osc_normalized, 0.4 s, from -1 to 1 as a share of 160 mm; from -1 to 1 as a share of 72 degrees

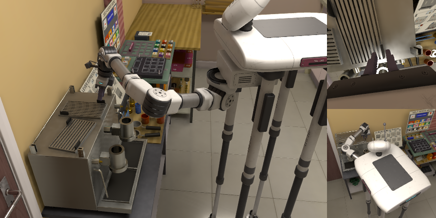R 764 -160 396, 25 -6 -97, -25 -97 0, 23. Base. Camera 651 1141 1211, -11 -81 -57, -99 14 0

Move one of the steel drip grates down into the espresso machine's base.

[0.001, -0.018, -0.150, 0.000, 0.000, -0.005, 0.58, 0.000, 0.000, 0.000]
